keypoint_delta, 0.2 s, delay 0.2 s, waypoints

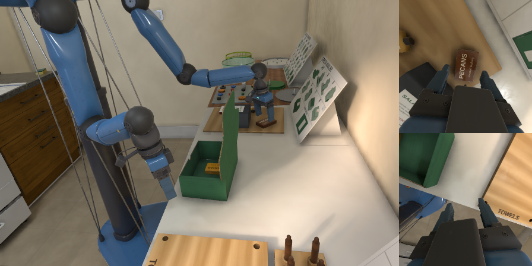R -149 504 629, 17 98 -4, 37 -10 -92, 60. L 247 568 1183, 13 99 8, 49 0 -87, 75. Base. Camera 1426, -5 47 88, 99 11 0

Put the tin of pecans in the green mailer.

R501501500 L504530503500500499500501499 B500500500
